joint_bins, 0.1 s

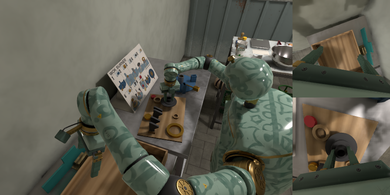R joints 96 53 -79 112 -131 120 73, 473 -240 72, 0 1 -100, -82 -57 -1, 35. L joints 148 45 -117 79 146 -130 129, 552 388 308, 17 29 -94, 84 -54 -2, 110. Torso joints 258. Base. Camera 246 588 815, 32 -69 -65, -92 -40 -3

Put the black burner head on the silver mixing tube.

133 136 127 127 130 131 117 58 128 128 128 128 128 128 128 255 128 128 128 128
